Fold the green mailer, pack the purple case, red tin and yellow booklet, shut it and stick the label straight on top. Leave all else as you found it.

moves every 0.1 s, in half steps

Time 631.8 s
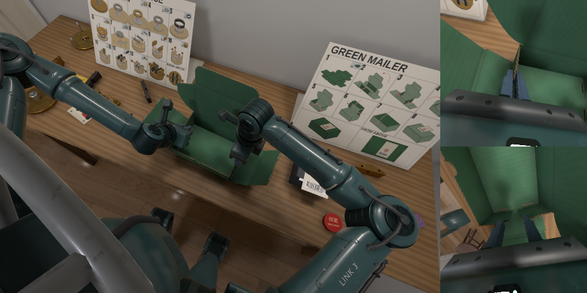C564 R521647308498600498546502589039e576598257 L477654339532573560588500453011e399578331

hold
hold
R501520499501500499497 L497496497
R501522499 L488472478
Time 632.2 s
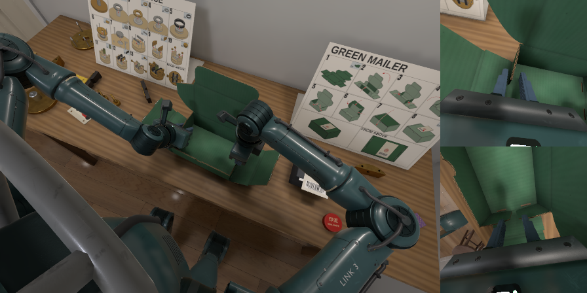C564 R521648309499600501546500589035e576598257 L477654338532573560588500453024e398578331

R501522499499502499500 L479446462497500503476
L472432485482498513500
L471430519468496524500
L462434535462498527500
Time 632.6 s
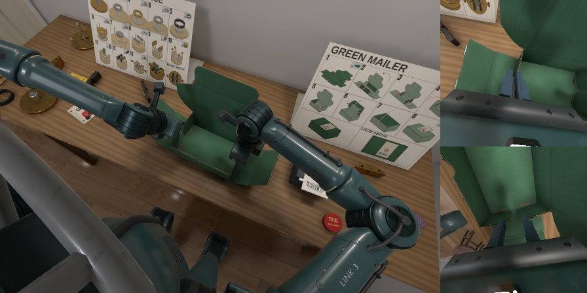C564 R521648309500600501547500588035e576598257 L470639337522585548589503454002e391567326

L449442539459498527500
L435456541458498528500
L425470540458498528500
L418484538458500528500
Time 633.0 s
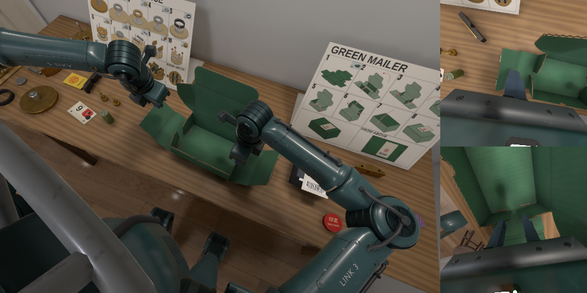C564 R521648309500600501547500588035e576598257 L457630345505597523588507454000e382564322

L419494534459500527500
L450500519477500516500
L484502506493500507500
hold
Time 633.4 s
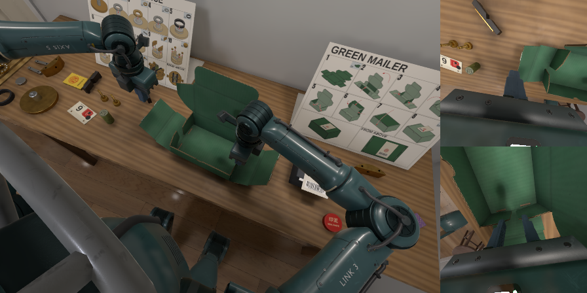C564 R521648309500600501547500588035e576598257 L446629349493600504587508452000e380566322

hold
hold
L501502501
R500522497499500499496 L493524501500498500500
R500524497 L479562501500496500500
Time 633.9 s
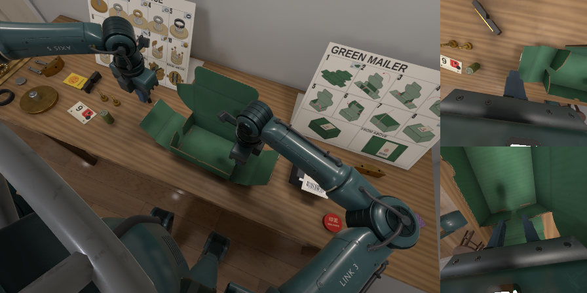C564 R521648309500600501547499588030e576598257 L445631349492600504588509453000e380567322

L479582501e486526505
R500522497 L497576497
L522544488499500499500
L542504480497500494500
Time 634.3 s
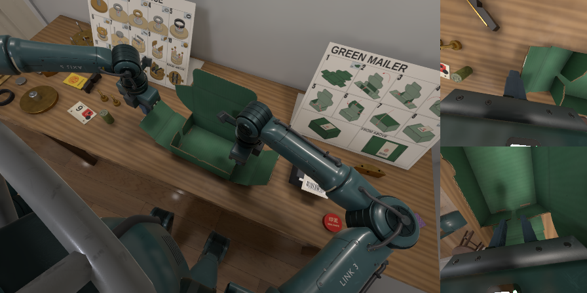C564 R521648309500600501547499588029e576598257 L444645348492600504588509454000e380572324

L553478475493500487500
L558470474489500480500
L559470473485500473512
L562472470484500468500e493506498
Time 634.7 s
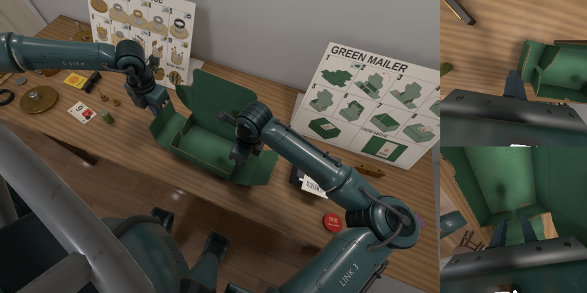C564 R521648309500600501547499588029e576598257 L456640342507600496588492454003e381572325

L563484469483500467523e496512501
L568500467483500467500e498524507
L562518470485500473520e508528512
L553532475489500483500e518524513
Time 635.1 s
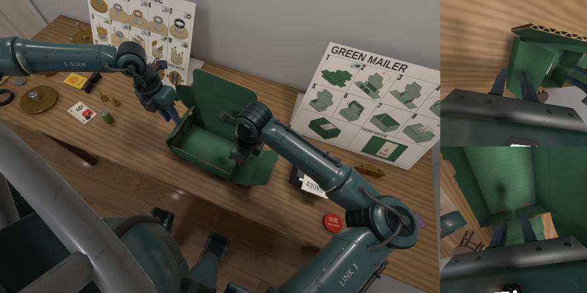C564 R521648309500600501547499588029e576599257 L468638335528595486584469456030e382576326

L538532482495500491500
L516520494
hold
hold
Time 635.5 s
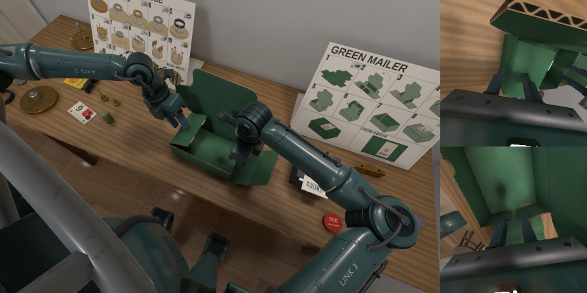C564 R521648309500600501547499588029e576599257 L475643332533593483582462457040e384578328

L509522498501500504500
L512540495504500507497
L510542496508502514500
L506536497510502523500
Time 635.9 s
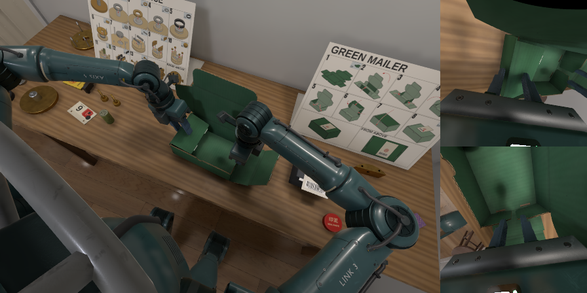C564 R521648309500600501547499588029e576599257 L476647332530594485584466457037e389578329

L503534500513500529500
L501536501516500529497
L500538503516500529500e568482503
L501540501513500526500e566488501
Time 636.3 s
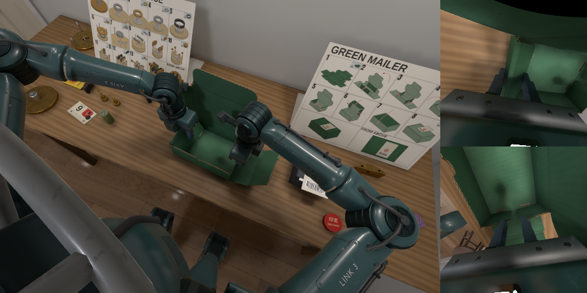C564 R521648309500600501547499588029e576599257 L476655331508600497588492454035e402574330

L501538501508500517500
L500532500501500507489
L497518503
L497508503499500499490
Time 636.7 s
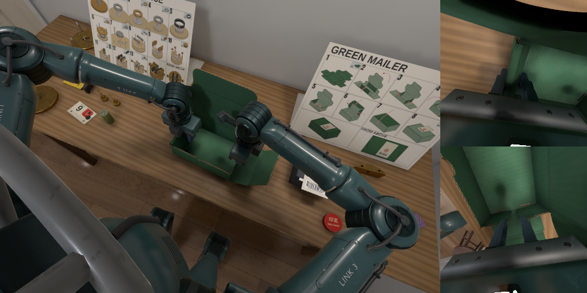C564 R521648309500600501547499588029e576598257 L476659332500600500589500454029e407574330

L491506505500500500490
L490504507501500501490
L491504505500500503490
L493504504501500504490
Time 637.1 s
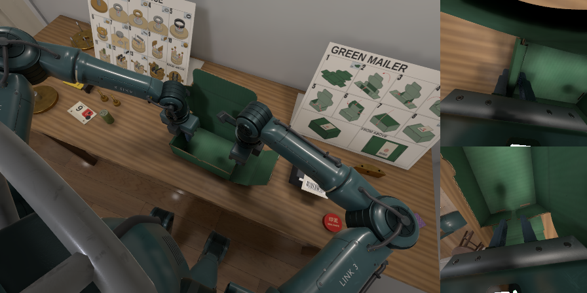C564 R521648309500600501547499588029e576599257 L475659332502600499589498454021e405575330

L496504504501500504490
L497504503501500504490
L497506503501500504491
L499506501501500504492
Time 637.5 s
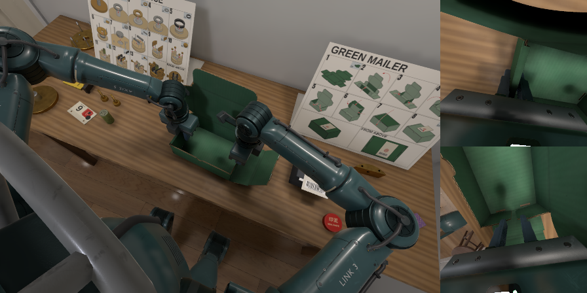C564 R521648309500600501547499588029e576599257 L474659333501600500589499454014e405574330

L500506500501500501493
L503506500500502500495
L504506499500502500495
L504506499500500500495
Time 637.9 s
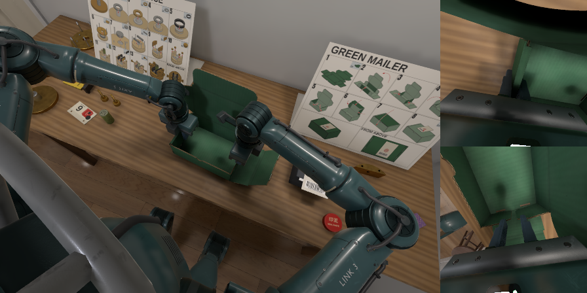C564 R521648309500600501547499588029e576599257 L474659333500600500589500454009e405574330

hold
L504504499503500497504
L504504504520500489500
L504502507540500479500
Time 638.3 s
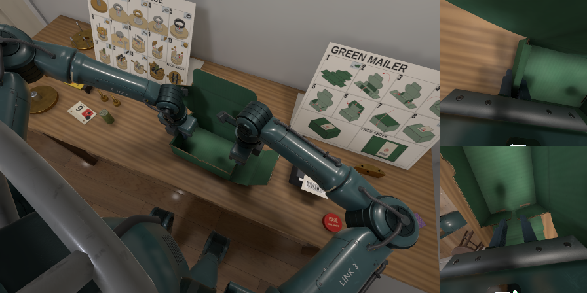C564 R521648309500600501547499588029e576598257 L474659333503600506589500454009e404573330

L504502507546502476504
L504504504546502476500e489494497
L506508503545504478504e487522507
L506514500540504479500
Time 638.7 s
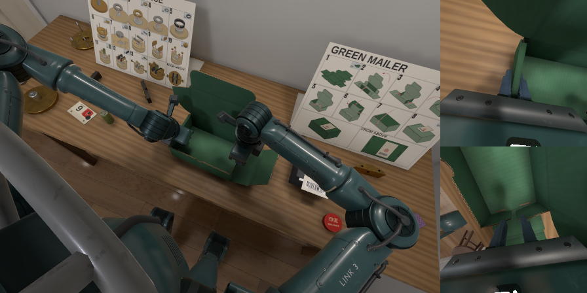C564 R521648309500600501547499589028e576599257 L475659336521588543589501455010e401572329

L504524496525504485500
L502532493
L500536492
L500538492
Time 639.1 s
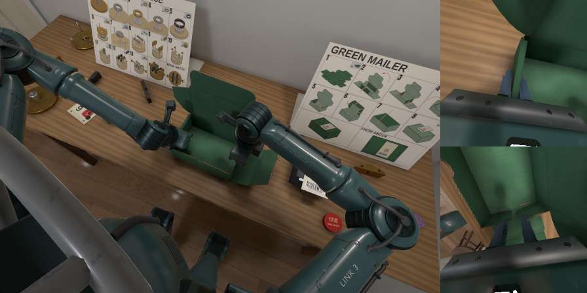C564 R521648309500600501547499588028e576599257 L475660336523584549590501456010e402575330

hold
L502536493500506497510
L502534493501506499505
L500534494503506497500
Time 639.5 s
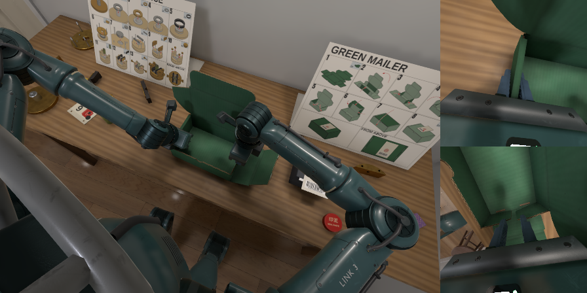C564 R521648309500600501547499588028e576599257 L475661336524585547589500455015e401575330

hold
hold
hold
R500514497 L497530497
R500480494497498500500 L497522497
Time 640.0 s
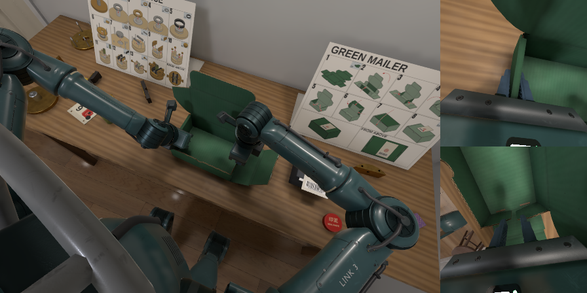C564 R521648308500600501547499588030e576599257 L475661336524586545589499454015e401575330

R500444489497500500495 L497514497
R506434483500526500495 L497512500
R514448476500554497495e514464479
R525462474502566496495e515472475 L499514499
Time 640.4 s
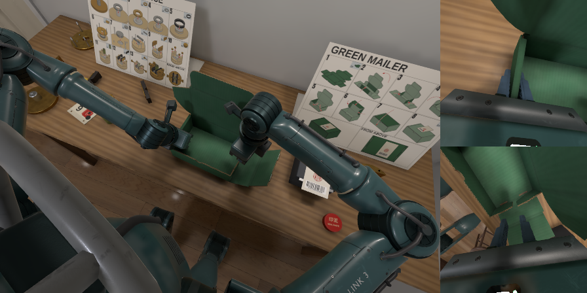C564 R524636304502600501568498573022e578592255 L475660336525585546589500454015e401575330

R532468476502568496495e518478470
R538476479500568497495
R543484479499568496500
R546488482500568497495
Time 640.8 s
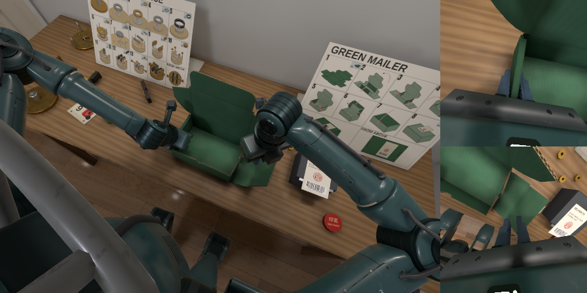C564 R531631299505600500593496536014e582589248 L475660335525585547588500453015e401575330

R549492485502568496496
R550498486502566496497
R550502489500568497497
R551504491500568497500
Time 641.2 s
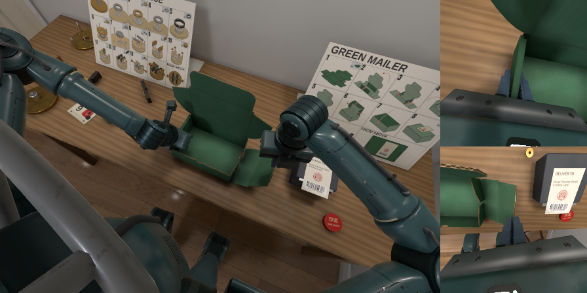C564 R543630296507600498597493477003e585589240 L475660335525585547588500453015e401575330

R547506492499562496497
R528504495500538497500
hold
R501500501
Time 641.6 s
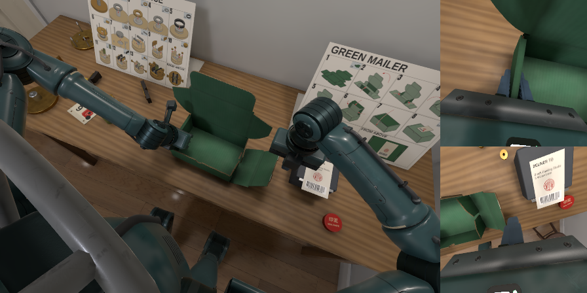C564 R549630295507600496589492455000e587589236 L475660335525585547588500453015e401575330

hold
R500506500
R500526497
R500548497500498500500e503510492
R494560500
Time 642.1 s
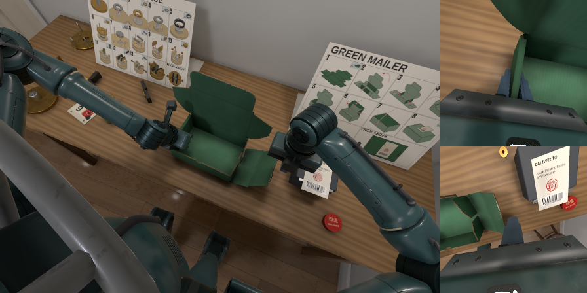C564 R549636294508600496589492456000e587591235 L475660335525585547588500453015e401575330

R483554508501500501500
R455524522506500516500
R431492534514500530512
R425478537517500536500
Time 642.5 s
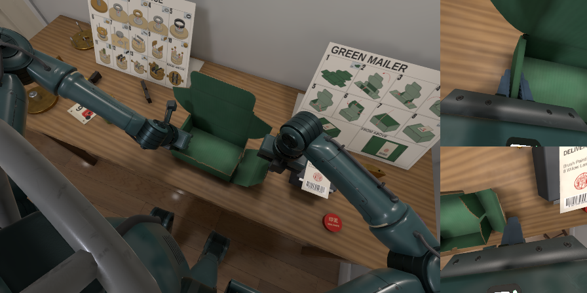C564 R540641298496600502590504456001e586594238 L475660335525585547588500453015e401575330

R431478534517500533525
R432492533517500533500
R432514533514498533521
R442526529510500523500
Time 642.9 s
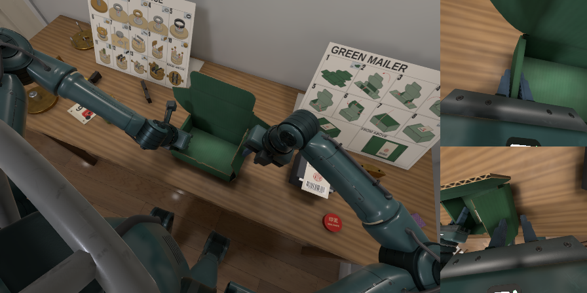C564 R525639306472595513585531458034e586598239 L475660335525585547589500454015e401575330

R454536524505500512503e492520518
R468544516501500501500e489510524
R480544511497500494500e489512524
R490540507492500486500e483504535
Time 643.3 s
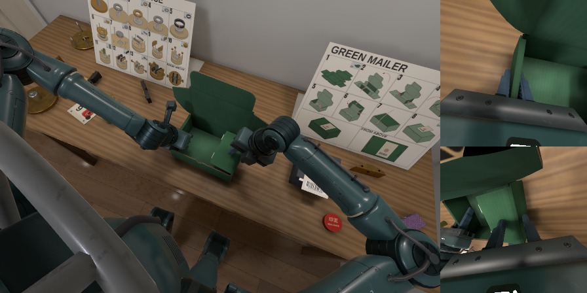C564 R518646309468593516584536459037e584602244 L475660335525585547589500454015e401575330

R496534504490500477500e480498540
R499534501488500473500e476494544
R501534501485500473500
R501538501484500471497
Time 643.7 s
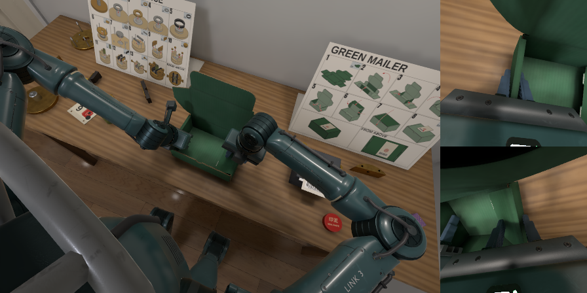C564 R517654310487599507589515457037e578600254 L475660335525585547589500454015e401574330

R503540500485500473500
R500536500492500483500
R500530500497500494489
R504516499
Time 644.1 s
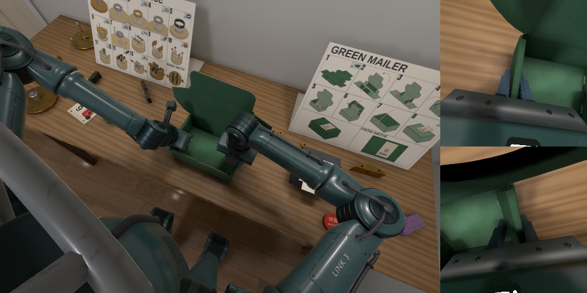C564 R517660310501600500590499456033e574601260 L475660335525585547589500454015e401574330

R504506499500500503490
R509502495499500501490
R512500495499500499490
R510500496499500499490
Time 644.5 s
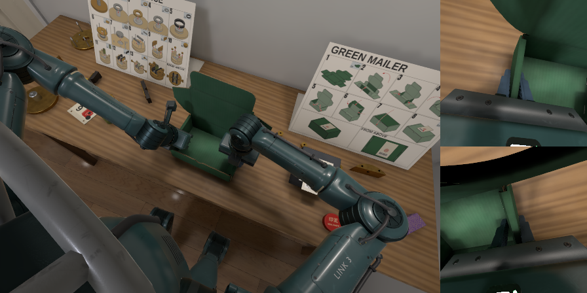C564 R518660309499600501590501456022e575601259 L475660335525585547589500453015e401574330

R507502499499500499490
R504502499497500497490
R504502499497502497491
R503502500499502499492
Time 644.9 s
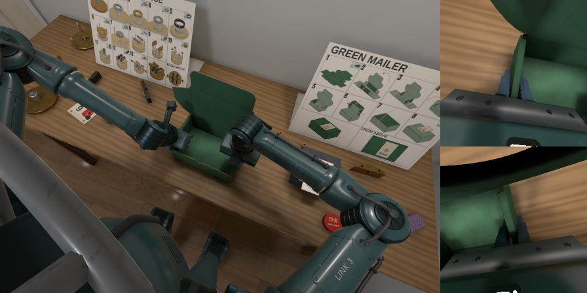C564 R519660308500600500590501456015e575601258 L475660335525585547589500453015e401574330

R500502500499500499493
R499502501500500500495
R497502503500500500495
R497502503500500500495
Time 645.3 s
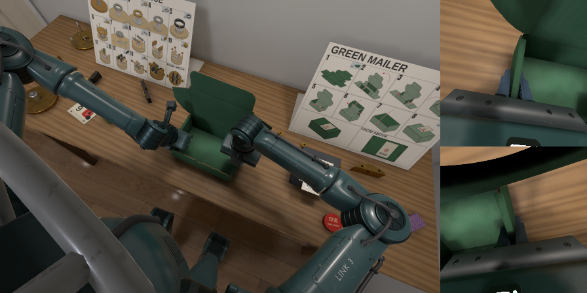C564 R520660308501600500590499456009e575601258 L475660335525585547589500454015e401574330

R497502503503500500497
R500502506522500491500
R502502509540500482500
R502502509549500479504
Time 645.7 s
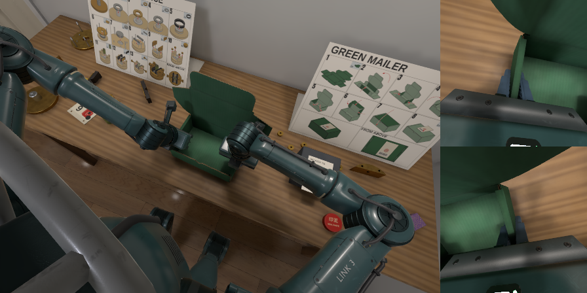C564 R520660309506599510590499456009e576600257 L475660335525585547588500453015e401574330

R502504509548500478500
R501508507546500479500
R498514504540498482500
R494524500526496490500
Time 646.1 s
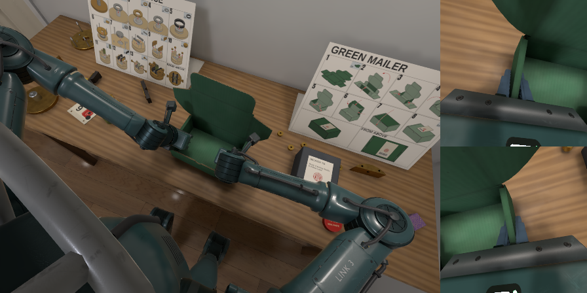C564 R521660311522588542589499455009e577602256 L475660335525585546588499453015e401574330

R494532497
R493534495e497514500
R493536495e500510500
R494536497
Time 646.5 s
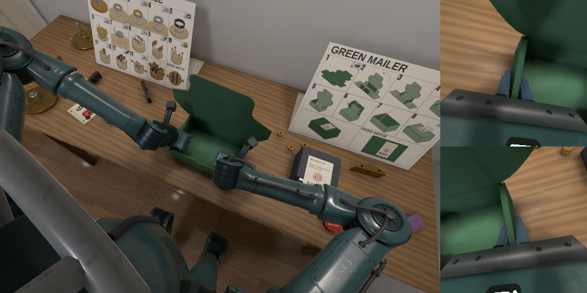C564 R521661311525584548589500455009e576603256 L475660335525585547588499453015e401574330

R494536497503496500510
R494534497503496500505
hold
hold
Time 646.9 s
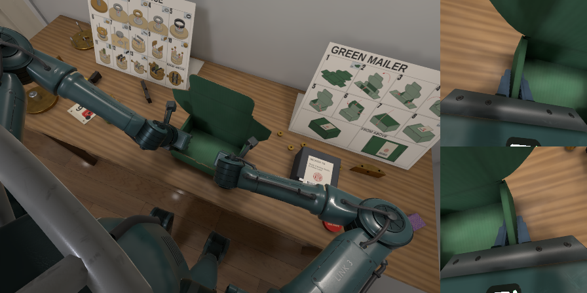C564 R521662311522586547590501456015e577603256 L475660335525585547588499453015e401574330

R500524497506500495509 L497512503503500500509
R499504496500500497500 L497498500499500501500
R498476491494500500519 L496478498494498505519
R499440493486500505500 L496446496483498511500
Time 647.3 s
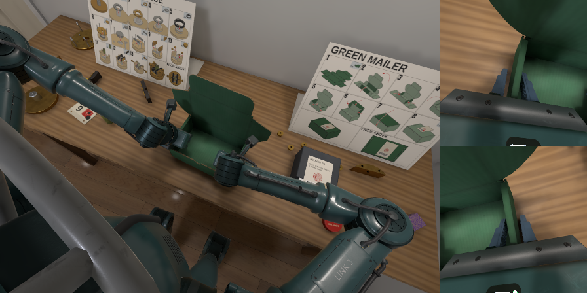C564 R520660310520588543590500456032e577602256 L475659335522587543589500454032e400572330

R496418487471500513508 L493422490470500517508
R495416488462500518500 L493418490462500518500
R493424490460500518500 L495424488461498520500
R492426480460500518500e493462510 L489428483460500521500e503486494
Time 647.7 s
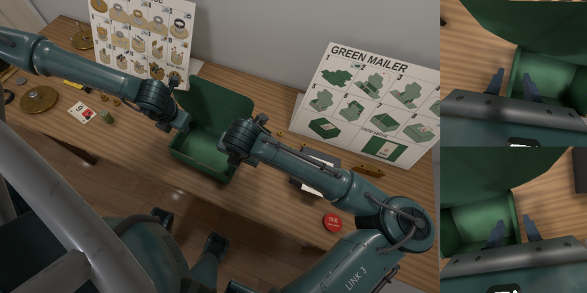C564 R519642307509598518590500456040e577592256 L473641332509598519589501454040e397563326

R491432473462500518500e494468505 L485434475461500520500e502488496
R494458481477500513500 L489458483474500510500e502490496
R499488493 L496488493e501498499
L499502499499500501500
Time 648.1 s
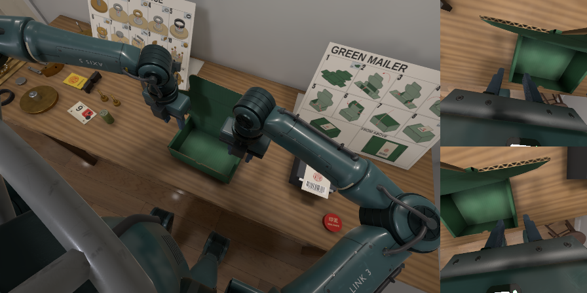C564 R518633304500600500590500456040e576588257 L471632329501600500588499453040e397561325

hold
R506502497500500500540e502508496 Le500510497
R539496486500492500540
R575488475500486500540
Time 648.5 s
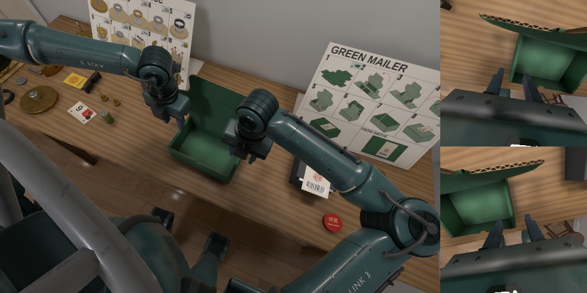C564 R522632302500600500591500459050e578589254 L471632329500600499589500453040e397562325

R593490468500484500540
R596500466500482500534
R598504467499482499500
R598506467500482497500
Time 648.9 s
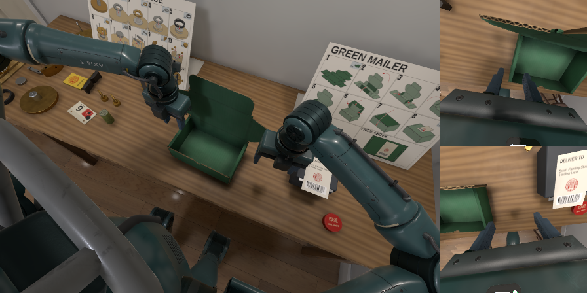C564 R543631295500600500596500471086e587592236 L471632329500600500589500454040e397562325

R596506468501482499500
R598506467500482500500
R598506467499482499500e510500428
R598508467499482499500
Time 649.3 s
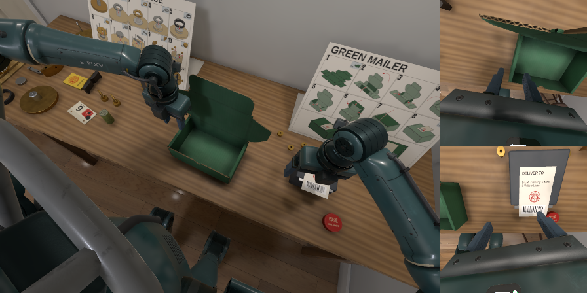C564 R564632287500600500599500484093e590593219 L471632329500600500589500454040e397562325

R593508468500482500500
R593508468500482500500
R596508468501484499500
R598508467500482497500
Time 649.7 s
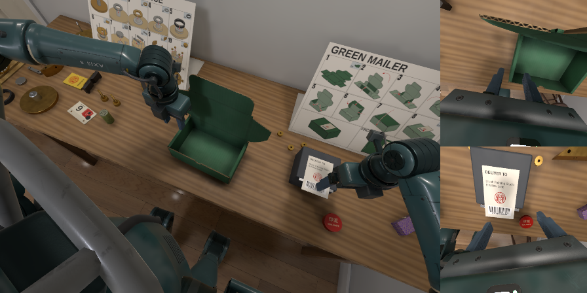C564 R585634280499600500600501497093e590595206 L471632329500600500589500454040e397562325

R596510466500482497500
R595510467500482500500
R596510468500482500500
R596510468500482497500
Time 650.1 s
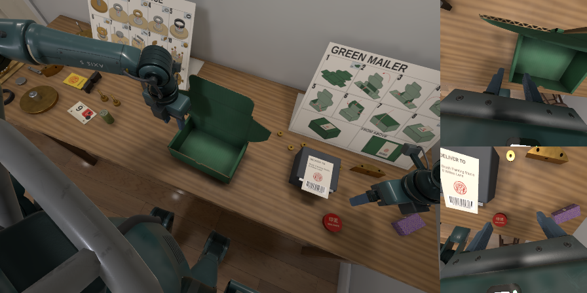C564 R606636272499600500599501511093e590596201 L471632329500600500589500454040e397562325

R598510467500482497500
R596512468500482500500
R595514470500482500500
R593516468500482497500
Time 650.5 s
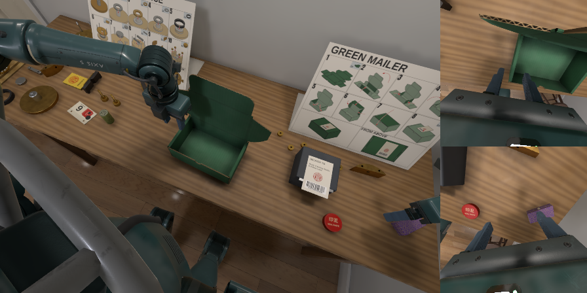C564 R628639265499600500597501524093e590596201 L471632329500600500589500454040e397562325

R593522468500482497500e502496526 Le500500500
R585528474501484499500e503496533
R550518486500490497500
hold
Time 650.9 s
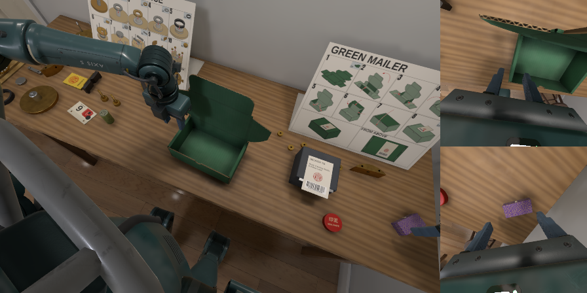C564 R645644259499600500594501535093e591596207 L471632329500600500589500454040e397562325

R500500503
R501500501500500500500
R501500501
hold
